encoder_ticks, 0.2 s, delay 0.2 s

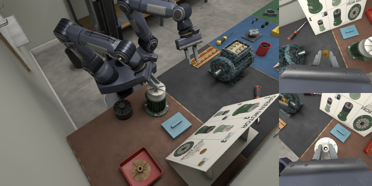R joints -22 24 11 81 -9 57 157, 511 18 188, 31 44 -84, 82 -58 0, 23. L joints -80 41 -109 90 35 64 138, 494 230 225, 53 3 -85, -18 -97 -15, 25. Torso joints 335. Base. Camera 976 -234 795, -59 21 -78, 43 90 -9
1803,2317,2177,2967,1942,2696,3833,23,1134,2518,808,3077,2444,2778,3613,25,335,0,0,2048

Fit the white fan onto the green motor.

1807,2317,2175,2990,1943,2672,3830,0,1134,2519,808,3077,2444,2778,3613,17,335,0,0,2048
